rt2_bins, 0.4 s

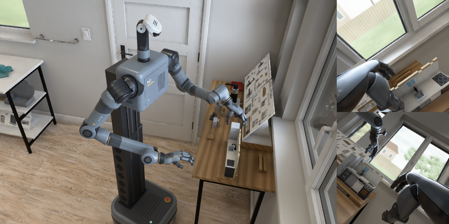R 399 -108 1034, 61 37 -70, 61 36 71, 63, tips 17 7 124, 27 86 125, 6 86 125, -16 86 121. L 527 249 1130, 8 -9 -99, -96 -28 -5, 67, tips 17 -5 124, 27 -89 125, 6 -88 125, -13 -40 67. Base. Camera 885 -1121 2240, -41 68 -61, 85 53 2

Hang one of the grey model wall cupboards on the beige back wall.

0 128 128 128 128 128 128 88 128 128 128 128 128 128 128 128 128 128 128 128 82 183 128 160 138 132 85 128 128 128 128 131 128 128 129 128 128 128 128 128 128 128
